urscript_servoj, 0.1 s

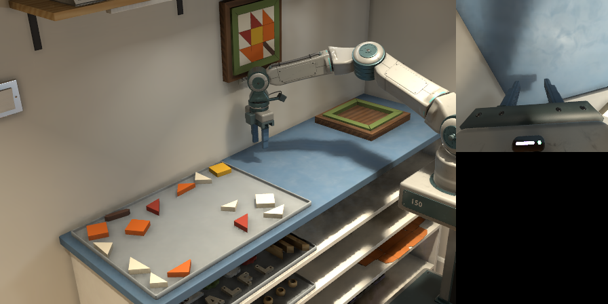R joints -77 -69 -115 66 -60 78 -31, 235 -625 70, 0 1 -100, 24 97 1, 50. Torso joints 441. Base. Camera 1515 619 918, -60 -66 -44, -72 69 -5
servoj([-1.3491, -1.2078, -2.0114, 1.1499, -1.0404, 1.3576, -0.5404])
rq_move(138)
set_torso([0.441])
set_base([0.000, 0.000, 0.0000])

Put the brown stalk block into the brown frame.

set_base([0.059, 0.000, -0.0012])
